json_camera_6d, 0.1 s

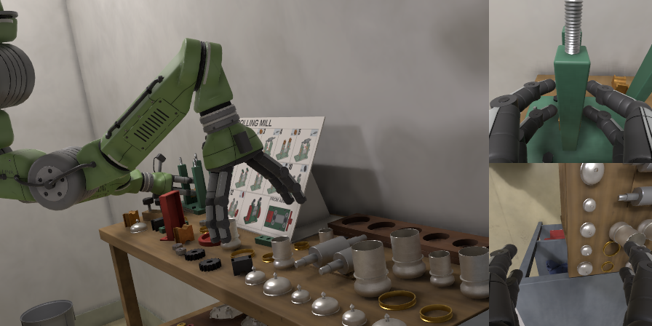R 21 83 999, 37 92 10, 81 -37 46, 126, tips 18 -74 147, 18 74 147, -18 74 147, -18 -74 147. L -159 74 1976, 86 10 51, 51 6 -86, 36, tips 18 26 147, 18 -26 147, -18 -25 147, -18 25 146. Base. Camera 430, -17 -97 -16
{"right": {"position": [0.021, 0.083, 0.999], "rotation": [-0.465, 0.089, 0.881, 0.805, -0.370, 0.463], "gripper": 0.126, "thumb": [0.018, -0.074, 0.147], "index": [0.018, 0.074, 0.147], "middle": [-0.018, 0.074, 0.147], "ring": [-0.018, -0.074, 0.147]}, "left": {"position": [-0.159, 0.074, 1.976], "rotation": [0.113, -0.994, -0.002, 0.505, 0.059, -0.861], "gripper": 0.036, "thumb": [0.018, 0.026, 0.147], "index": [0.018, -0.026, 0.147], "middle": [-0.018, -0.025, 0.147], "ring": [-0.018, 0.025, 0.146]}, "base": [0.000, 0.000, 0.000]}

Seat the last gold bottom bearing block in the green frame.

{"right": {"position": [0.021, 0.083, 0.999], "rotation": [-0.465, 0.090, 0.881, 0.805, -0.371, 0.463], "gripper": 0.126, "thumb": [0.018, -0.074, 0.147], "index": [0.018, 0.074, 0.147], "middle": [-0.018, 0.074, 0.147], "ring": [-0.018, -0.074, 0.147]}, "left": {"position": [-0.161, 0.057, 1.974], "rotation": [0.113, -0.994, -0.002, 0.505, 0.059, -0.861], "gripper": 0.034, "thumb": [0.018, 0.025, 0.147], "index": [0.018, -0.025, 0.147], "middle": [-0.018, -0.025, 0.147], "ring": [-0.018, 0.026, 0.147]}, "base": [0.000, 0.000, 0.000]}
